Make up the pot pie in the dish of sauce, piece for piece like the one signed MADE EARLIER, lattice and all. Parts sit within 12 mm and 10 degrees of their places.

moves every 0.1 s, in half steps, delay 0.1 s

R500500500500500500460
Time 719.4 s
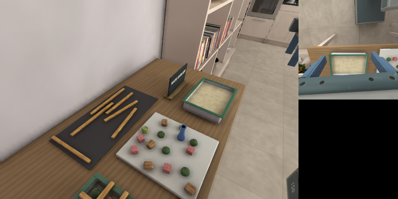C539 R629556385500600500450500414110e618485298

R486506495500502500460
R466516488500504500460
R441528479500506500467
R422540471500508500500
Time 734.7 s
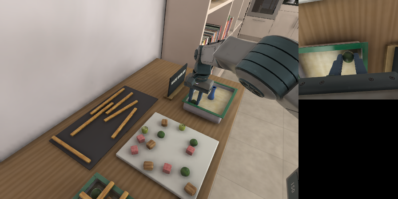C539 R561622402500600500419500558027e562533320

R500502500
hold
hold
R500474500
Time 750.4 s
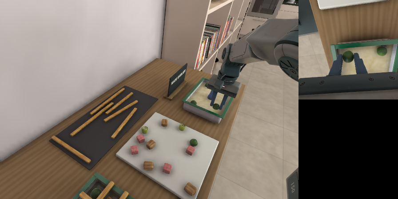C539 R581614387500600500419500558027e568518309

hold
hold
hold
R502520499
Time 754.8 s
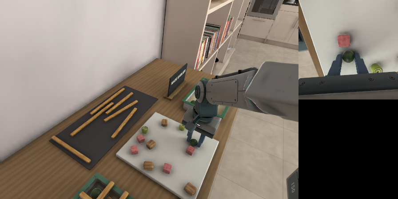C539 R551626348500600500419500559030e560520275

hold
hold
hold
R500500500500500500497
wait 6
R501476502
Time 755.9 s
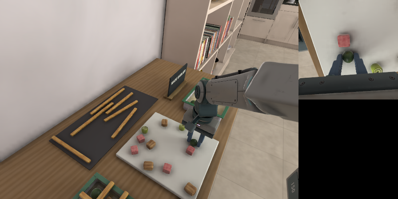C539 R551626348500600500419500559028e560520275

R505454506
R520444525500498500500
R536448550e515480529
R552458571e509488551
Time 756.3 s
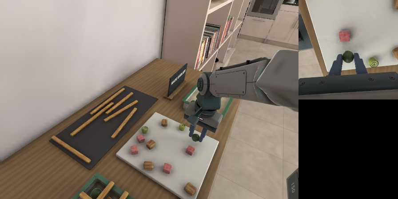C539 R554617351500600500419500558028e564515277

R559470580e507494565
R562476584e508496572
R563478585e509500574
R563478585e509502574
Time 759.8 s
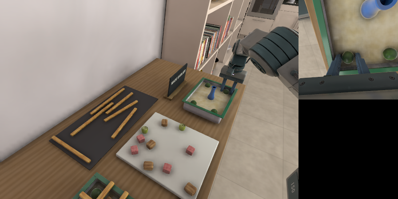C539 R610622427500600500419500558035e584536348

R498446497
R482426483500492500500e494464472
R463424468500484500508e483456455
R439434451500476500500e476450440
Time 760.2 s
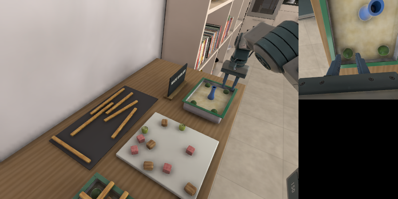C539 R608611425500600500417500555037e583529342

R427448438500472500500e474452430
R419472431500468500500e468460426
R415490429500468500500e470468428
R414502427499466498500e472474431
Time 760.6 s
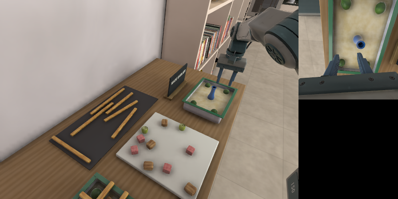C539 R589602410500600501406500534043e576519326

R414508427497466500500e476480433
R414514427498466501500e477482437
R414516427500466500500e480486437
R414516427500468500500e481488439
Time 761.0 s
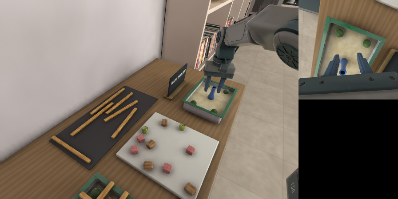C539 R573604397500600500401500512043e571515312

R415516429500468500500e485492444
R415516429500466500500e484494447
R416518426500466500500e485498448
R414516427498466501500e486500453
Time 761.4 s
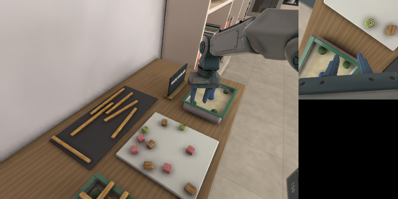C539 R555608381500600500401500487043e568514300

R415516429498468501500
R415516429500468500500
R414516427500466500500
R414516427500466500500
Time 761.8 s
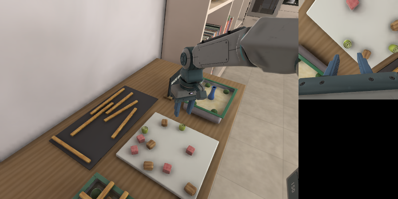C539 R536611366500600500407500464043e565515291

R415518429500468500500e481518462
R417518428498468501500e479520463
R420518433498468501500e482520471
R437524448500474500500
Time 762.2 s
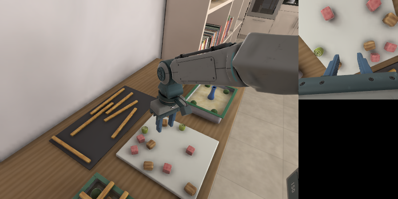C539 R518615351500600500418500442043e561519284

R456528463500484500500
R478520481501492502500
R494506495
R500498500498500501500
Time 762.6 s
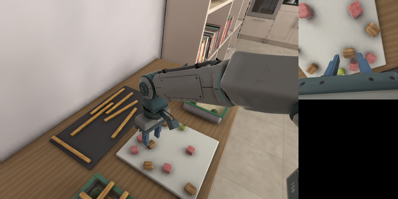C539 R510619344500600501425500433043e559522282

hold
hold
R500516500500498500500
R500532500500496500497
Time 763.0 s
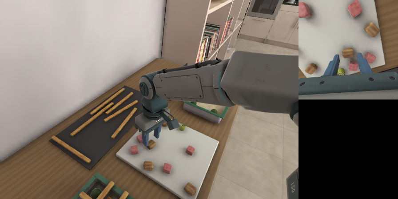C539 R510619344500600500425500433043e559522283

R500536500
R500526500
R502514499
hold
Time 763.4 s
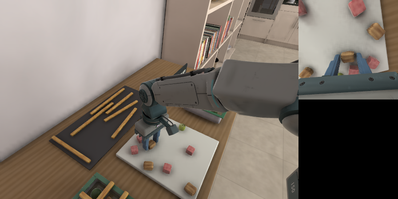C539 R510626344500600500426500432040e557525284

hold
R500498500500500500497
hold
R500500500500500500497
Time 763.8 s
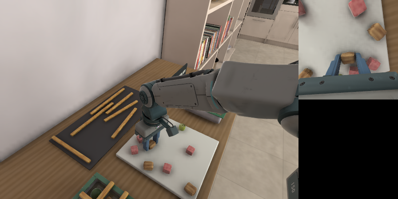C539 R510626344500600500426500432037e557525284

hold
R500500500500500500497
hold
R500500500500500500497
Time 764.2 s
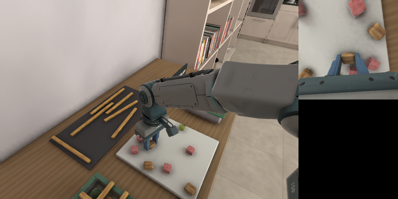C539 R510626344500600500426500432031e557525284

hold
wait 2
R502474503
R507450510
R527444532500498500500e519474508
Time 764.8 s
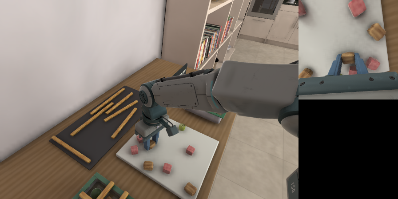C539 R510623345500600500426500432030e559522284

R549458561500494500500e520476525
R565474581500492500500e520480543
R573486588500494500500
R573490588500494500500
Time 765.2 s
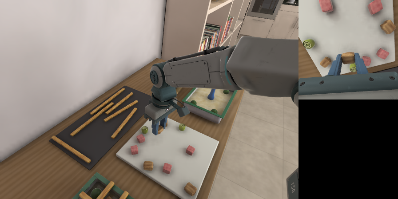C539 R521615358500600500429500429030e563518292

R573492588500492500500
R574492587500492500500
R574490587502492499500e517500558
R573490588502492499500e515506559
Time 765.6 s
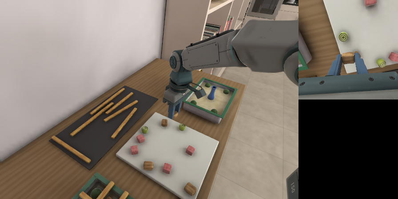C539 R537613376499600500433499426030e567516305

R573492588500494500500e518508562
R574494590500494500500
R573496588500492500500
R571498586502492499500
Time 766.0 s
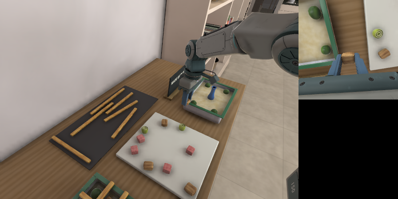C539 R553611395500600500437500422030e572518319

R569500583502494499500
R556508566500494500500e519524554
R539518548
R520516525
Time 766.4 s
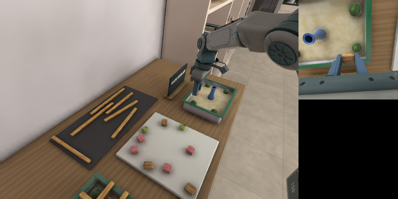C539 R566613411500600500441500419030e577523330

hold
hold
hold
R499520498
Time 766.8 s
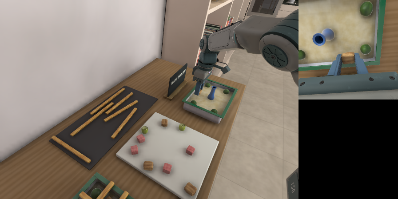C539 R568614413500600500441500419030e577523331

R499538498
R499540498500498500500
R500528500
R502516499
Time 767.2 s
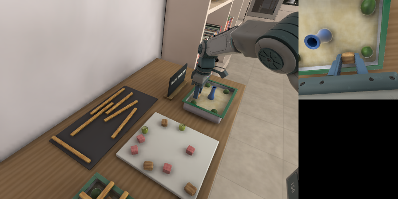C539 R567621412500600500442500419030e576526333

R500508500500500500507
hold
hold
hold
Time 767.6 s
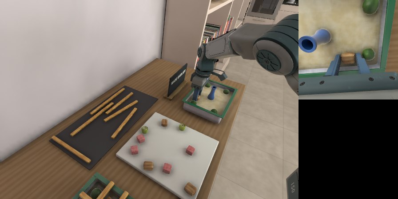C539 R567622412500600500442500418037e576527333

R500474500
R496452495
R479444476500494500500
R456454456500484500506e490470455
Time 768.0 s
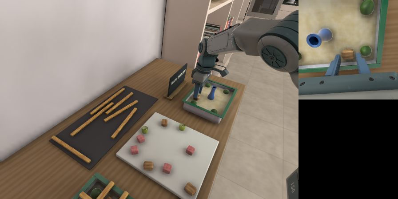C539 R566614411500600500443500418037e577522330

R435476439500478500500e480476447
R427496428500474500500e479482446
R424506424500474500500e480486447
R421508424500474500500e479490450
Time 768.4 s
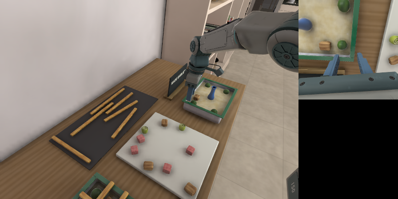C539 R551612396500600500459500409043e572518319

R421510424500474500500e479494453
R423512426500474500500e480498455
R426514426500474500500e480502457
R428516429500476500500e479506463
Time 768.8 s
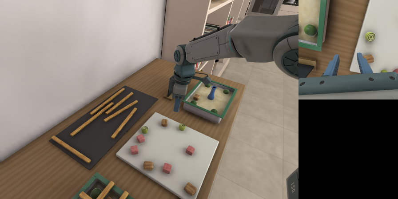C539 R534614380500600500477500403043e568517309

R445524444500480500500e480510475
R462530464498486501500
R481520482
R494508495500498500500
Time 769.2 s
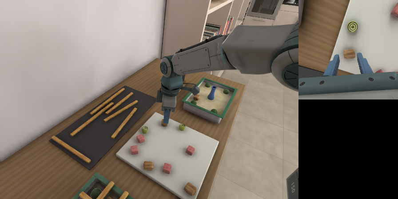C539 R525619372500600500488500401043e565519305

hold
hold
hold
hold
R500516500
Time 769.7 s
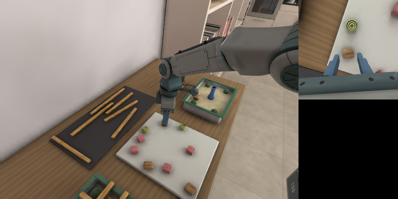C539 R525619372500600500488500401043e565520305

R497530500500500500497
R497534500
R500526500
R503514500
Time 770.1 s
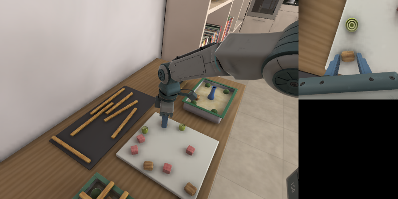C539 R525626372500600500488500401040e563522306

R500504500
hold
R500500500500500500497
hold
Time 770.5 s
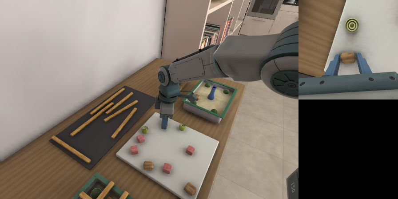C539 R525626372500600500488500401037e563523306

R500500500500500500497
hold
R500500500500500500497
hold
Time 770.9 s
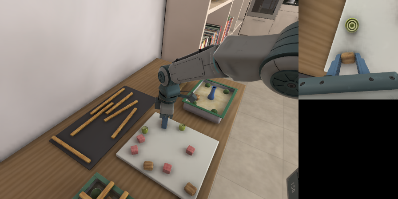C539 R525626372500600500488500401031e563523306

R500500500500500500497
hold
hold
hold
R501476502
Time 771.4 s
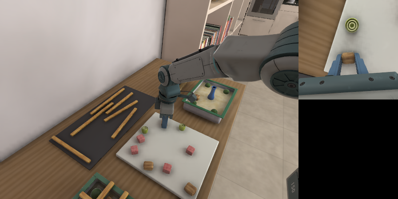C539 R525626372500600500488500401030e563523306

R508452507500502500500
R526444528500508500500
R547452552500512500500e520484520
R564464570500516500500e522490531
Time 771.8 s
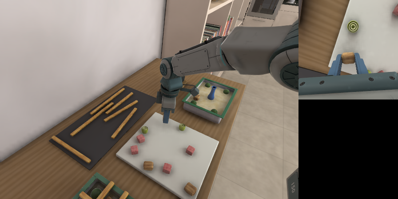C539 R529617375500600500484500401030e567518308

R570474575498518501500e522496541
R573482578498518501500
R574488580500518500500
R574494580502518499500
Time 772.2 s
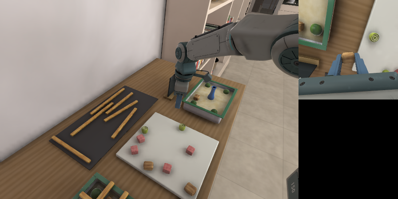C539 R545612394499600500470500405030e572518318

R574496580500518500500
R574498580500520500500e518522557
R574500580500520500500
R573500578502518499500
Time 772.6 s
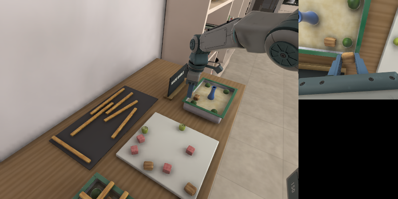C539 R559611408500600500458500409030e576522330

R574498580500518500500
R574498577500518500500
R569502573500518500500
R555512559500514500500e524536547
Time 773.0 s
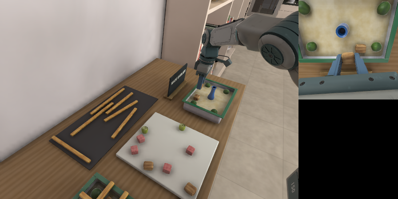C539 R575611425500600500447500415030e584528343

R539520541500510500500
R519514521
hold
R500500500
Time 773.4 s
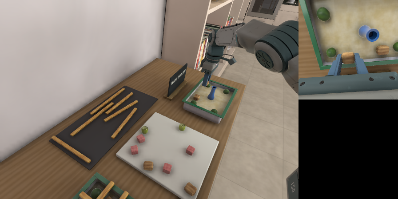C539 R582614432500600499441499419030e586533348

hold
R499504498
R497520500
R497536500
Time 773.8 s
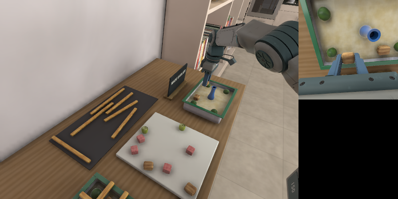C539 R582615432500600500442500419030e586533348

R498538501
R501530502
R500516500
R500508500500500500507
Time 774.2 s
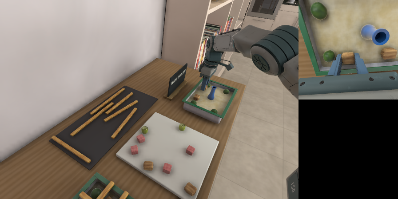C539 R582622432500600499442500419030e585536349

hold
hold
hold
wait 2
R500476500
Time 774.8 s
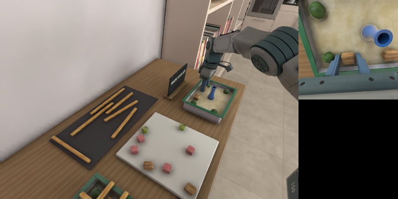C539 R582622432500600500442500419037e585536349

R499450496
R494426482
R488418461500502500497e492446453
R478428436e483436432
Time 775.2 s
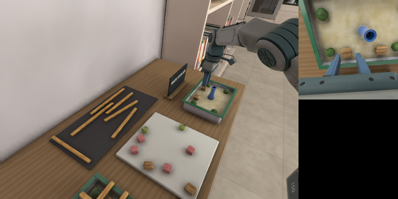C539 R581609429500600500441500419034e585528344

R471448416500502500500e479434420
R467474404500502500500e478440416
R468492399499502498500
R466504397499504498500
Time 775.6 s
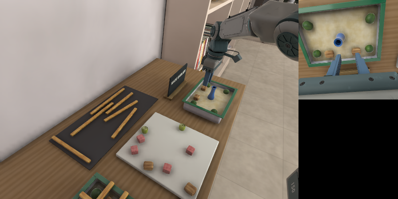C539 R574602409500600500440500420034e581515326

R466510397
R466514397500504500500
R466514397e494470424
R466514397500502500500e496474425
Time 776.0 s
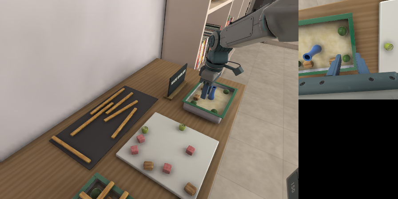C539 R567605387499600500438500422034e580507310

R465514398499502498500
R466514400499504498500
R466514397
R466514397500502500500
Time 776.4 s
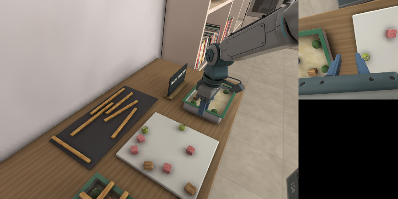C539 R559608365500600500436500423034e581501295

R466514397500502500500e508484435
R466514397498504501500e507490437
R465514398
R466514397500502500500
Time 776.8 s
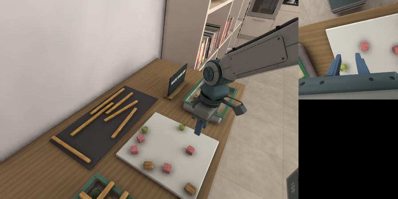C539 R552611344500600500435500424034e583499281

R466514397500504500500
R466514397
R466514400e505502444
R466514400500502500500
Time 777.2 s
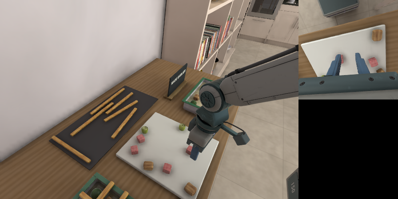C539 R544614322500600500433500426034e585498269

R470518405500504500500
R476524425
R484528449
R490518475
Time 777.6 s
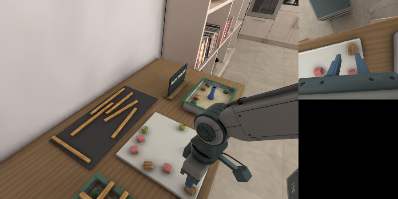C539 R539619306500600501432501427034e584500261

hold
hold
R501500502
R500504500
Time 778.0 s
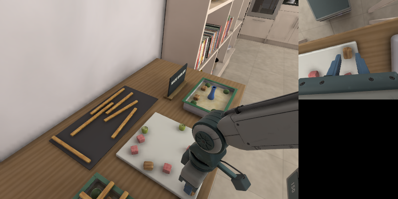C539 R539620305500600501432500427034e584500260

R501516502
R502530503499500498497
R503534500
R502526499
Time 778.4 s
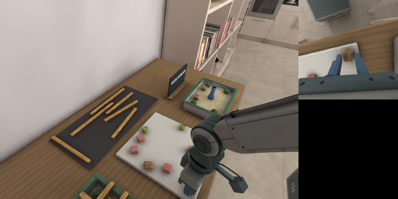C539 R539625305501600500432500427031e580502261

R502514499
hold
hold
R500500500500500500497
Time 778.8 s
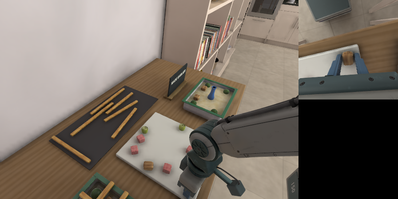C539 R539627305500600500432500427031e579503262

hold
R500500500500500500497
hold
R500500500500500500497
